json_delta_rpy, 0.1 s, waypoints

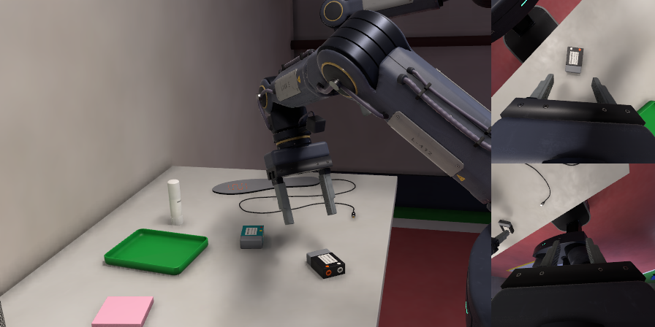R 386 -302 970, -41 24 -88, -42 -90 -5, 50. L 448 7 844, -30 31 -90, 72 69 0, 75. Camera 197 892 1241, 37 -88 -31, -93 -37 -6

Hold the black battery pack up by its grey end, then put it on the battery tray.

{"right": {"position": {"x": 0.0, "y": -0.1, "z": 0.1}, "rotation": {"roll": -0.6, "pitch": -0.8, "yaw": 3.5}}, "left": {"position": {"x": -1.1, "y": 0.2, "z": -18.6}, "rotation": {"roll": 0.0, "pitch": -0.4, "yaw": -1.5}}}
